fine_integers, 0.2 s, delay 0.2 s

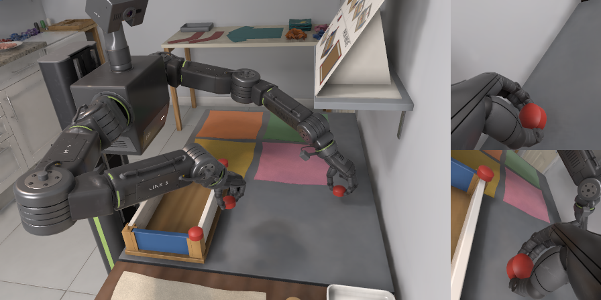R 396 -217 122, 0 0 -100, 50 87 0, 28, tips 12 17 104, 20 57 105, 5 58 105, -8 36 47, -18 35 43. L 687 -38 48, 0 0 -100, -94 35 0, 29, tips 13 -16 104, 20 -58 105, 5 -57 105, -8 -34 49, -18 -34 44. Base. Camera 581 -908 713, -22 82 -52, 97 21 -7
39631,-21668,12168,8064,30351,64,2783,1213,1706,10424,2010,5735,10525,483,5764,10475,-834,3570,4662,-1812,3462,4265,68701,-3815,4797,-17908,25784,57,2874,1288,-1607,10445,2009,-5778,10502,541,-5705,10512,-826,-3387,4856,-1800,-3371,4387,0,0,0

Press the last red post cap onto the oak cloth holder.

39617,-21641,12195,8065,30344,51,1320,1368,3410,10021,1890,4850,10311,447,4982,10198,-884,3518,4699,-1777,3463,4261,61793,-771,7508,-15518,27339,137,1320,1388,-3421,10041,1909,-4928,10302,494,-4857,10211,-825,-3473,4742,-1788,-3424,4351,-5,-6,0
